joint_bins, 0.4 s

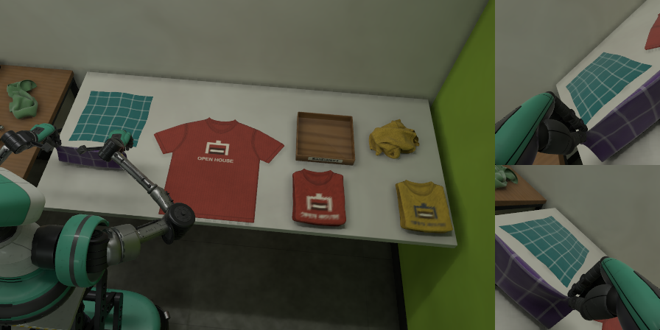R joints 57 44 -51 116 33 -75 47, 555 -113 929, 17 4 -99, 97 17 17, 0, tips 15 41 125, 22 51 126, 3 46 125, -13 47 122, -28 49 109. L joints 40 34 -31 117 25 -82 33, 551 133 930, 18 -3 -98, -97 16 -18, 0, tips 15 -41 125, 22 -51 126, 3 -46 124, -13 -47 122, -28 -49 109. Torso joints 231. Base. Camera -387 -666 2262, 57 4 -82, 10 -99 2

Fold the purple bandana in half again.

107 139 123 145 107 138 142 0 128 128 128 128 128 128 128 128 128 128 128 128 128 128 128 101 138 126 144 114 142 137 0 128 128 128 128 128 128 128 128 128 128 128 128 128 128 128 128 128 128 128
